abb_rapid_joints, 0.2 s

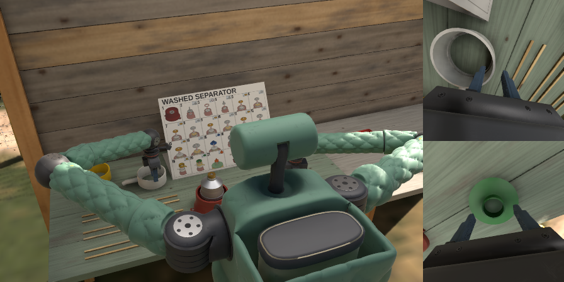R joints 86 74 -100 130 -101 80 -106, 561 -365 72, 1 0 -100, -30 -95 -1, 84. L joints 96 43 -109 98 92 -74 -33, 811 213 78, 0 0 -100, -100 -5 0, 36. Torso joints 627. Base. Camera -657 407 1199, 80 -26 -54, -32 -95 -2
T_ROB_R: MoveAbsJ [85.6,74.4,-99.5,130.1,-100.6,79.7,-105.8], vmax, fine, tool0;
T_ROB_R: g_MoveTo 83.7;
T_ROB_L: MoveAbsJ [95.9,42.7,-109.4,97.9,91.9,-73.6,-33.0], vmax, fine, tool0;
T_ROB_L: g_MoveTo 35.9;
Set_torso [627.2];
Set_base [0.0,0.0,0.0];

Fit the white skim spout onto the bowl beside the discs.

T_ROB_R: MoveAbsJ [85.7,74.4,-99.5,130.1,-100.4,79.8,-105.8], vmax, fine, tool0;
T_ROB_L: MoveAbsJ [94.8,42.3,-109.9,97.4,91.0,-72.6,-31.9], vmax, fine, tool0;
Set_torso [625.4];
Set_base [-0.1,-0.1,0.0];
